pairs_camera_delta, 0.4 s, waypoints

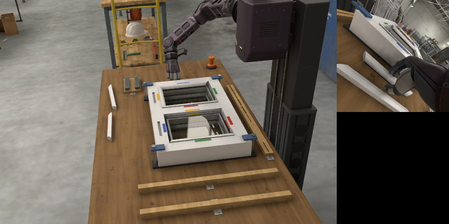R 41 -146 1792, 7 92 39, 10 38 -92, 28, tips 13 19 104, 20 60 105, 5 61 105, -8 34 56, -18 33 50. Base. Camera 1675, -5 -85 -52

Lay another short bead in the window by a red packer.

position x=+0 y=-9 z=-19 rotation rx=-2.3 ry=+0.2 rz=-0.1 grip=-1 thumb thumb_x=+0 thumb_y=+0 thumb_z=+0 index index_x=+0 index_y=+0 index_z=+0 middle middle_x=+1 middle_y=-2 middle_z=-1 ring ring_x=+0 ring_y=+0 ring_z=+0 little little_x=+0 little_y=+0 little_z=-1 | base forward=+0 left=+0 turn_left=+0.0
